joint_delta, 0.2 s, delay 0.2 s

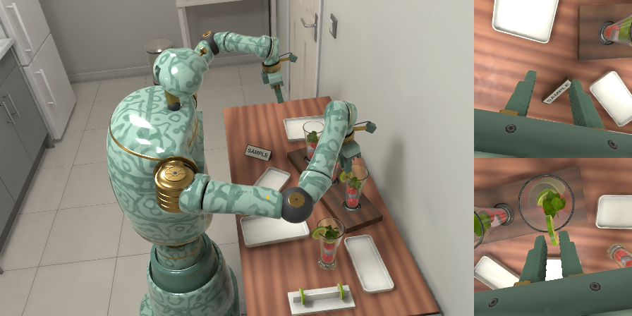R joints 91 20 -61 82 120 -134 -91, 584 -102 223, 18 6 -98, 27 -96 -1, 17. L joints 122 69 -96 119 133 -113 -93, 448 318 242, 18 0 -98, 0 -100 0, 43. Torso joints 286. Base. Camera 228 -1043 1083, 2 77 -64, 99 -9 -8

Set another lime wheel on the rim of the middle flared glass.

R606565427513630475653500 B500500500
